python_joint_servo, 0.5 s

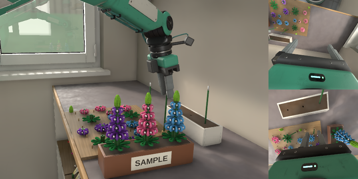R joints 112 44 -125 85 -80 63 37, 711 -341 159, 22 -1 -98, -2 -100 0, 30. L joints 118 18 -91 72 -67 104 -123, 627 62 431, 0 0 -100, 0 100 0, 110. Torso joints 602. Base. Camera 315 -996 358, 38 89 -25, 92 -39 2
right.servo_j([1.961, 0.769, -2.178, 1.477, -1.396, 1.104, 0.650])
right.gripper.move(0.030)
left.servo_j([2.057, 0.309, -1.596, 1.263, -1.161, 1.822, -2.141])
left.gripper.move(0.110)
torso.move(0.602)
base.move(0.000, 0.000, 0.000)

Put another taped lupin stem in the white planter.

right.servo_j([1.905, 0.768, -2.187, 1.479, -1.436, 1.047, 0.672])
